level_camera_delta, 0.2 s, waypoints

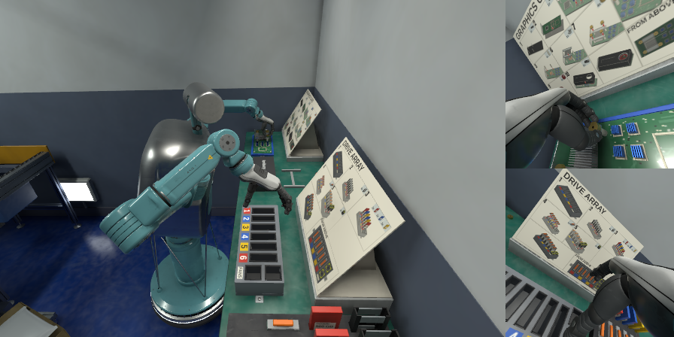R 25 460 559, 0 100 0, 98 0 -19, 96, tips 15 -12 123, 21 106 124, 4 106 125. L 76 638 1467, -1 100 0, -88 -1 -47, 14, tips 16 -32 124, 24 -60 125, 6 -62 125. Base. Camera 701, -1 52 86, 100 3 0

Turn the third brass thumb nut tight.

R500500500t500500500i500500500 L499500500500551499487t500489497i499507498m500506498 B500500500
